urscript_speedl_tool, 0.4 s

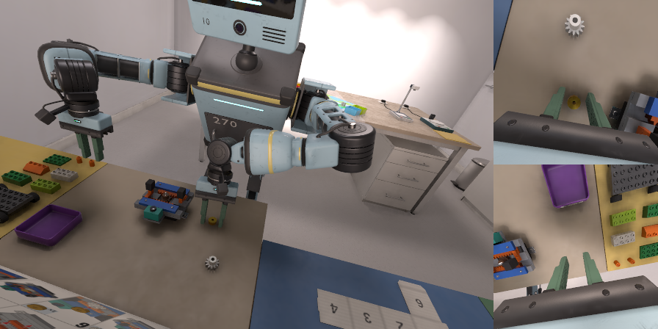R -365 375 546, 0 100 -1, -98 0 18, 28. L -16 492 470, -3 96 -29, -100 0 8, 40. Base. Camera 514, 9 52 85, 99 -17 0

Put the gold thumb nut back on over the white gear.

speedl(in_tool([0.000, 0.000, 0.000, 0.00, 0.00, 0.00]), a=5) # right
rq_move(190) # right
speedl(in_tool([0.012, 0.000, 0.008, 0.00, -0.65, -0.01]), a=5) # left
rq_move(162) # left
set_base([0.000, 0.000, 0.000])
